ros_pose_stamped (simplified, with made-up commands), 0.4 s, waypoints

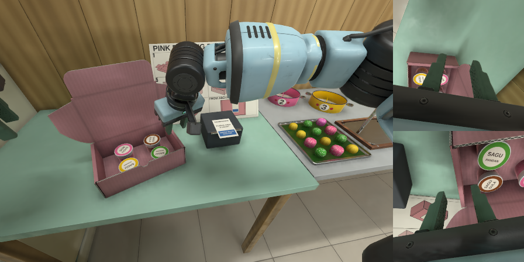R 597 -69 109, 39 10 -92, -32 95 -4, 38. L 558 254 216, 23 5 -97, 94 23 23, 38. Base. Head -16 40. Camera 223 -23 406, 74 -21 -64, -28 -96 0
right_pose: {position: {x: 0.5971, y: -0.0689, z: 0.1095}, orientation: {x: -0.165, y: 0.965, z: 0.016, w: 0.203}}
right_gripper: {position: 0.0378}
left_pose: {position: {x: 0.5579, y: 0.2536, z: 0.2162}, orientation: {x: 0.614, y: 0.781, z: 0.092, w: 0.074}}
left_gripper: {position: 0.0377}
base: {forward: 0.0000, left: 0.0000, turn_left: 0.000}
head: {pan: -0.281, tilt: 0.700}

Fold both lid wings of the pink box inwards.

right_pose: {position: {x: 0.6048, y: -0.0792, z: 0.1410}, orientation: {x: -0.381, y: 0.908, z: -0.012, w: 0.176}}
left_pose: {position: {x: 0.5586, y: 0.2537, z: 0.2158}, orientation: {x: 0.614, y: 0.781, z: 0.092, w: 0.074}}
base: {forward: 0.0002, left: -0.0002, turn_left: 0.000}
head: {pan: -0.279, tilt: 0.700}
